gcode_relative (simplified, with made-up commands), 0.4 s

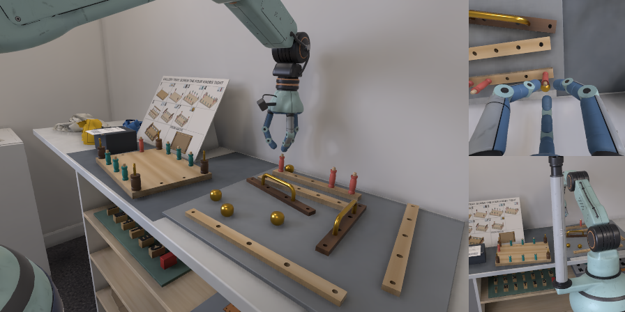R 642 45 98, 0 1 -100, 58 81 0, 25, tips 0 -20 146, 18 10 147, -18 10 146. Base. Camera 33 -362 284, 69 66 -30, 70 -71 3

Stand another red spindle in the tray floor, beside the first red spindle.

G91 G1 X1.8 Y-3.5 Z-5.5 A-0.1 B0.1 C-0.1 S25.1
